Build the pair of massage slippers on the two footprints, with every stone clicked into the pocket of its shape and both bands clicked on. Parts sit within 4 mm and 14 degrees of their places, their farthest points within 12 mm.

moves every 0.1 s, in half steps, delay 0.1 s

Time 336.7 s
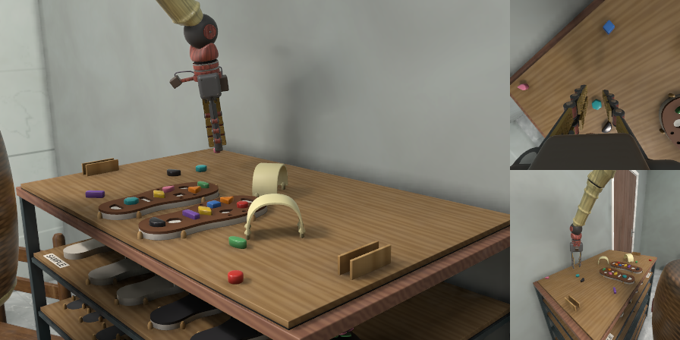C514 R470567624508599512518511402031e405430561

R493500552499460497500
R493500552497460496500
R493500550497460496500
R494500553499460497500
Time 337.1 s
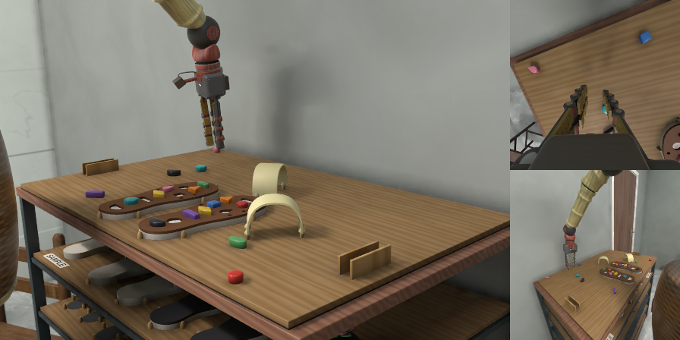C514 R469568636506599512545508411031e405435567

R493502550498460499500
R495500551499460497500
R495500551499460497500
R495500551499460497500
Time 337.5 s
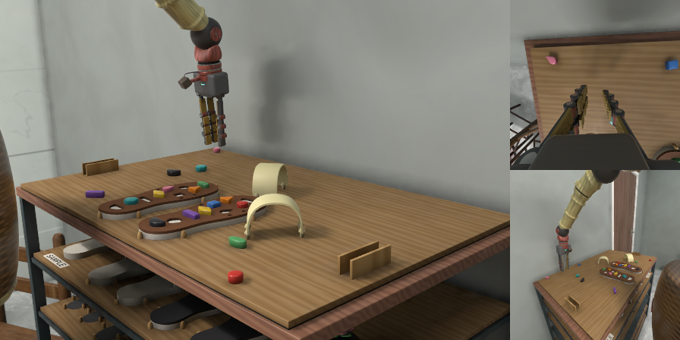C514 R468569647504599512569506428031e406441573

R493502550496460498500
R493502550497460496500
R495502551499460497500
R493500550499460497500
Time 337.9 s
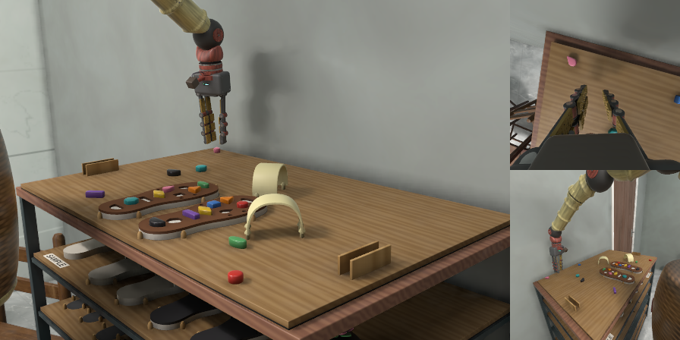C514 R467570658502599510587503450031e406448579

R493500550499460497500
R496502549499460497500
R496502549498460499500
R494504548498460499500
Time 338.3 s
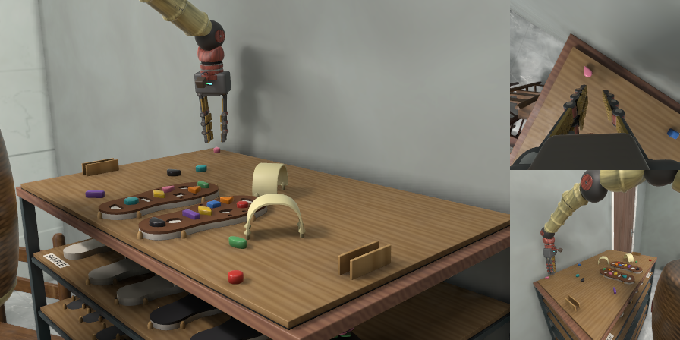C514 R466571669501600509597501477031e406457586

R495504547499462497500
R493504537499470497500
R494500526499478497500
R497498512501486498500
